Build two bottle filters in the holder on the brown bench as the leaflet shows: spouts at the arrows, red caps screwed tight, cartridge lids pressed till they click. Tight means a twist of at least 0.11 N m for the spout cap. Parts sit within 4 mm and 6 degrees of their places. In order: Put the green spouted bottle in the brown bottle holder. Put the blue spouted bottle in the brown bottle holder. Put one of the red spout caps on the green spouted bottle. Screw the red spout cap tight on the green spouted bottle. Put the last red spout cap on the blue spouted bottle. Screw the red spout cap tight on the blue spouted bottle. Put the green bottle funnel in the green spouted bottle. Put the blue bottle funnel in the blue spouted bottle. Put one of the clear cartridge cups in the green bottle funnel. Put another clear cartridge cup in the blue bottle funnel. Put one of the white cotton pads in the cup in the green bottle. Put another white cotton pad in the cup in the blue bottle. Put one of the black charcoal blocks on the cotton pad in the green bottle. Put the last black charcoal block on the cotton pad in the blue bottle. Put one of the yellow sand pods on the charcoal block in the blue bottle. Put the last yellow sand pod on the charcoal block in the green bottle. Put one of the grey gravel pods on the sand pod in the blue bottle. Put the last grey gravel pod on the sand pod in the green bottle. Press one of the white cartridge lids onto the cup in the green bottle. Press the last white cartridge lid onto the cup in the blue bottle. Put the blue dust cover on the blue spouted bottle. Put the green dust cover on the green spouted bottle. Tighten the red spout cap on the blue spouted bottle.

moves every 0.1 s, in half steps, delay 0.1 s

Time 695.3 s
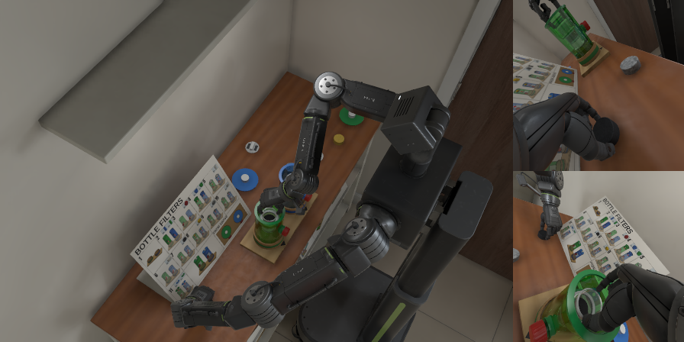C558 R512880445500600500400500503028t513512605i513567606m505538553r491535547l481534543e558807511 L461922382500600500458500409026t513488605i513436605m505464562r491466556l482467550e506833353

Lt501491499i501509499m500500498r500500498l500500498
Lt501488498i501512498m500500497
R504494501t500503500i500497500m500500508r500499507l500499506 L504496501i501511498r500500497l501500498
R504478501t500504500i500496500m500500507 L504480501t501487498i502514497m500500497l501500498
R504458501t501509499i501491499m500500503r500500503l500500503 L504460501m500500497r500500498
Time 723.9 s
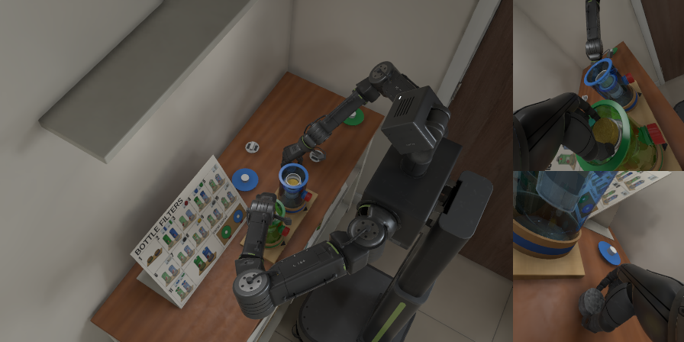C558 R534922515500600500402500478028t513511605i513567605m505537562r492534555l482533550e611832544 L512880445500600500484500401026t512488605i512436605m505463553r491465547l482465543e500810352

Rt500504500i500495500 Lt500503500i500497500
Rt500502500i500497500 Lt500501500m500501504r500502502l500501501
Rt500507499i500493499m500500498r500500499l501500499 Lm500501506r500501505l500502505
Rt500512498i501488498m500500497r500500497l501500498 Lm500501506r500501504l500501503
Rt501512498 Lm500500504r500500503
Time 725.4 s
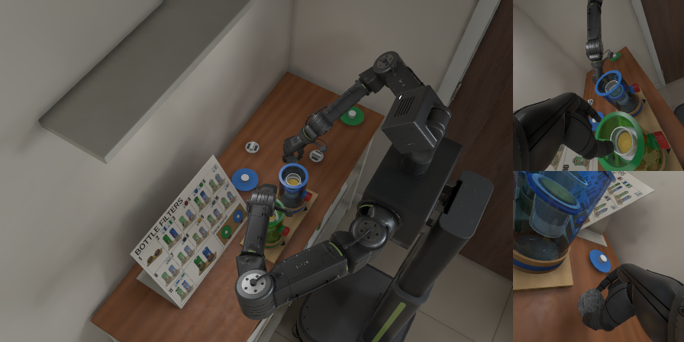C558 R534909515500600500402500478023t513514605i513563605m505537555r492534549l483533545e613823547 L512866445500600500484500401022t513485605i513436605m505464562r492466555l482467550e501804350

hold
hold
R496470497 L502490486500510500500t500502500i500498500
R491436495e497458510 L502482474500520500500t500508500i500492500
R488394488e500436514 L500476456500534500500t500511500i500490500
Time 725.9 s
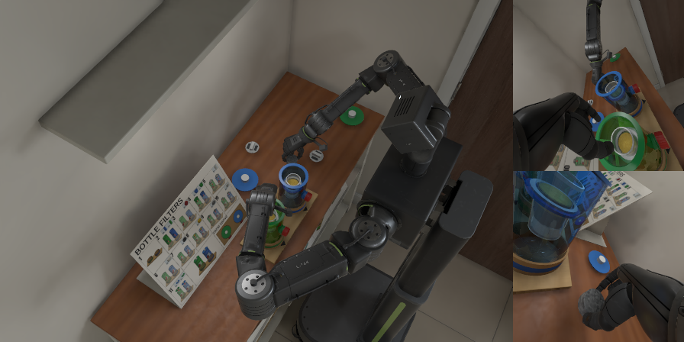C558 R534906515501600500402501478024t513514605i513563605m505538553r492535548l482534544e613823547 L512865444500600500482500402024t512486605i512435605m505464562r492466555l482467550e501804350

R487364480e502424514 L500474441500544500500i500492500
R493348467e508422513 L498482429500552498500
R498342455e509428509 L495492421500558498500
R511344439500498500500e509430507 L492510414500562498500
R518354426 L486526409500566500500
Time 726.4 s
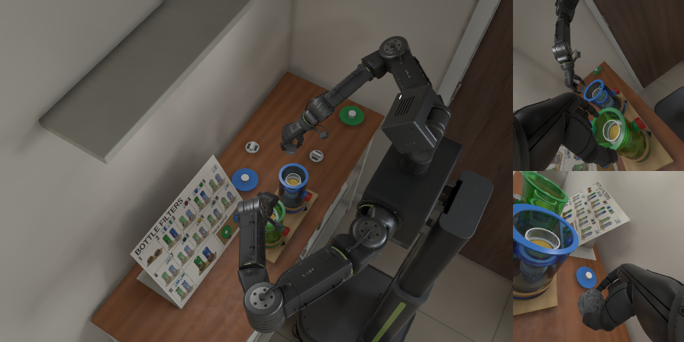C558 R532880510500600500402500478024t513514605i513563605m505538553r492535548l482534544e614810550 L511862432500600500453500412039t512496605i512426605m505464562r492466555l482467550e506803342

R523378410 L481552404500568500500
R520408398 L476572400500568500500
R510450386 L472596397498568500500
R498488383 L468612397498566500500
R489520389e403524474 L466622398498564500500e495522505
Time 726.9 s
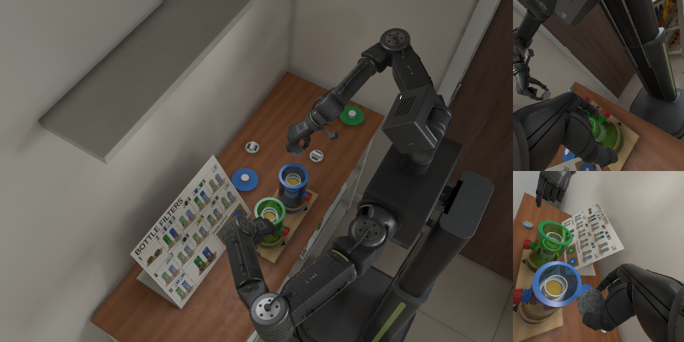C558 R535861492500600501403500478024t513514605i513563605m505538553r492535548l482534544e611801550 L507873414500600501420500440039t512496605i512426605m505464562r492466555l482467550e510806336

R485534407498500502500e409532471 L465628400498562500500e485526524
R489530436 L467632403498560500500
L471630405498556502500
L477614416498550502500
R505502497 L484592429498540502500
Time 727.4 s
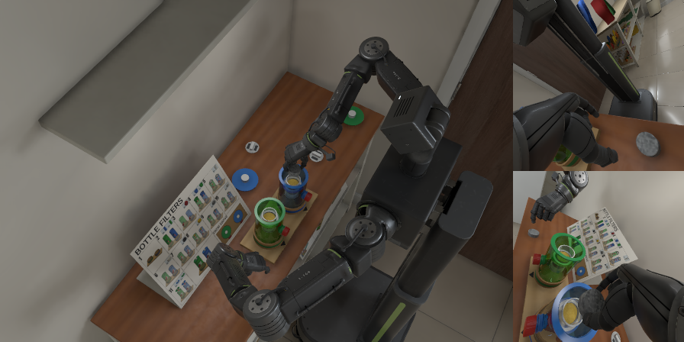C558 R532866477500600500402500478024t513514605i513563605m505538553r492535548l482534544e596806545 L500898395501600501403501476039t512496605i512426605m505464562r492466555l482467550e508811340

L491560452498528502500
hold
hold
L502504498
hold
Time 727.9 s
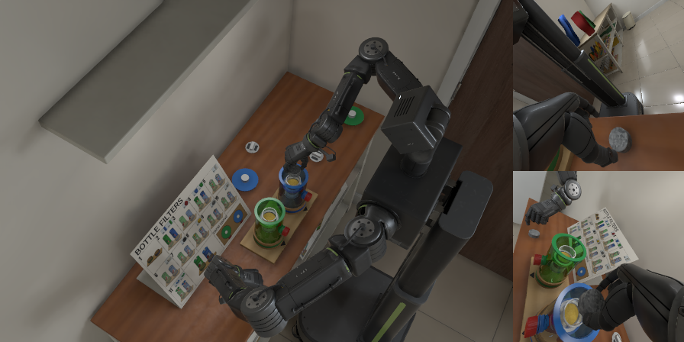C558 R532866477500600500403500478024t513514605i513563605m505538553r492535548l482534544e596806545 L498908388501600500400501491039t512496605i512426605m505464562r492466555l482467550e506816343

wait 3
R502498502
hold
R504500503
R504500503
hold
hold
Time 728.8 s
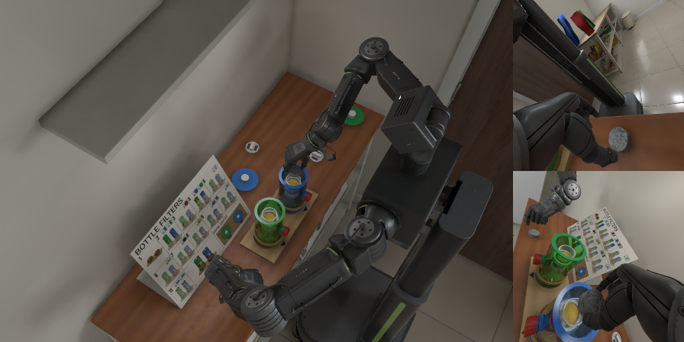C558 R532866478500600500403500478024t513514605i513563605m505538553r492535548l482534544e596806545 L498908388501600500400501491039t512496605i512426605m505464562r492466555l482467550e506816343

hold
R502510498 L500510500
R504522499502500500500 L500522502502500502500t500497500i500502500
R504538499 L500538502t500496500i500504500
R504550501 L502550502t501491500i501508500m500500498r500500498l500500499
R502554500 L502554500t500499500i500501500m500499500r500500501l501500500
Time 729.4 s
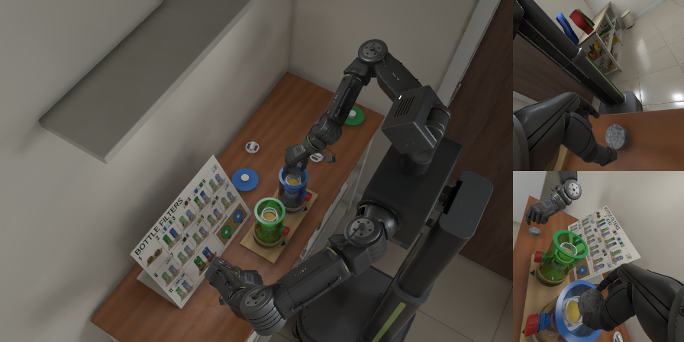C558 R532870478500600500403500478024t513514605i513563605m505538553r492535548l482534544e596808545 L498912388500600500400500491035t512493605i512428605m505464562r492466555l482467550e506817345

R502554500 L502554500r500500501
R502544500 L502544500m500500501l500500501
R504532499 L502532500e493516523
R504518499 L504520501
R504508501500500500500
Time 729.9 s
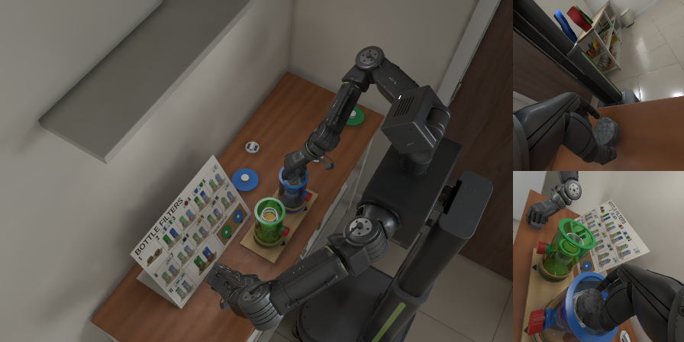C558 R532879478500600500403500478024t513514605i513563605m505538553r492535548l482534544e596815544 L498921388500600500400500491035t512493605i513429605m505463562r492466556l482467550e505823349

hold
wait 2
Rt501510498i501491498r500501499 Lt500497500i500502500
Rt500503500i500497500r500501500 Lt500495500i500505500
Rt500499500i500501500r500499500 Lt500495500
Rt500499500i500501500r500499500 Lt500495500i500505500
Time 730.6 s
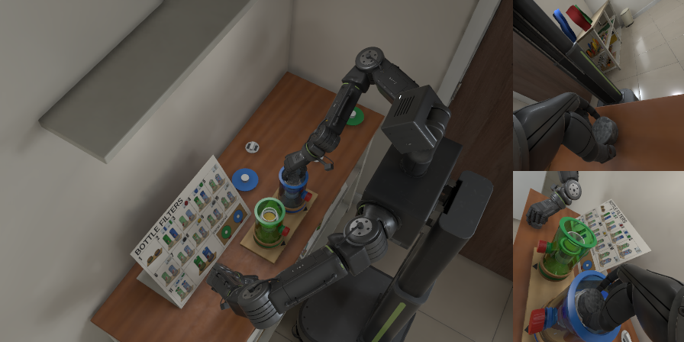C558 R532880478500600500403500478025t513513605i513564605m505538553r492535548l482534544e596815544 L498922388500600500400500491030t512490605i513432605m505463562r492466556l482467550e504823350

Rt500498500i500501500 Lt500496500i500505500
Rt500498500i500502500 Lt500496500i500505500
Ri500503500m500499503r500500502l500500501 L502498500t500499500i500502500
Rm500499506r500501504l500498502 Lt501494499i501506499m500500499r500500499l500500499
Rm500499506r500500504l500499504 Lt501490498i501510498m500500497r500500497l501500498
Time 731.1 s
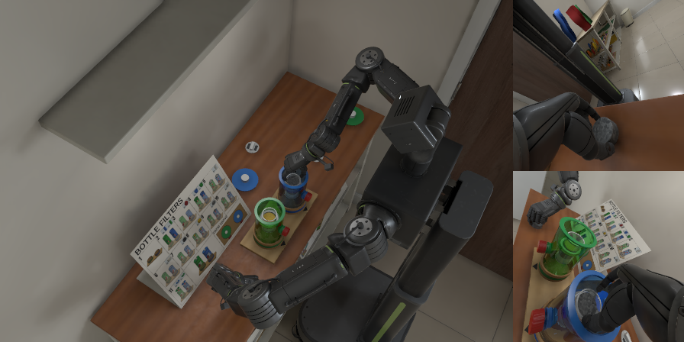C558 R532880478500600500403500478029t513511605i513567605m505537555r492534549l482534544e596815544 L498922388500600500400500491026t513487605i512435606m505463562r492466556l482467550e504823350

Rm500500505 Lt501488498i502512498
R502496500t500504500i500497500m500500504r500499504l500501504 L502494500t500487498i501512498m500500497l501500498
R502480500i500496500 L502480500i501512498m500500497r500500498l501500498
R502460498t500509499i500492499m500500499r499500501l500501500e495470503 L502460500r500500498
R504440499t500501500i500499500m500500501r499500501l500500501 L502440500m500500497r500500498l500500498
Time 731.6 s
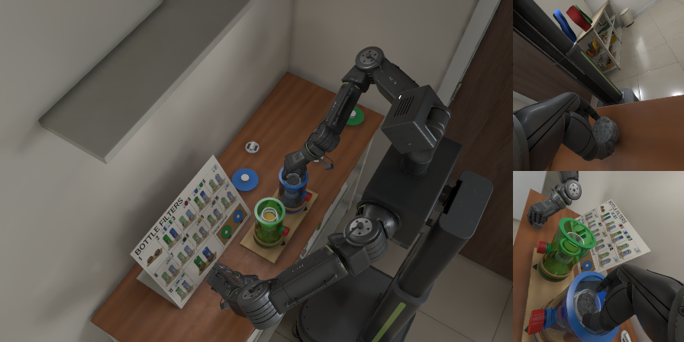C558 R532878478500600500403500478024t513514605i513564605m505536562r492534555l482533549e596815544 L498921388500600500400500491024t513486604i513436605m505463558r492466552l483467547e504823350

R504428499 L504430499
R504432501t500498500r500500501 L502436500m500500498r500500498l500500498
R502444500t500499500 L504448501m500500498r500500498
R502466500 L502466500
R502482500 Lm500499498r500499498l500499499
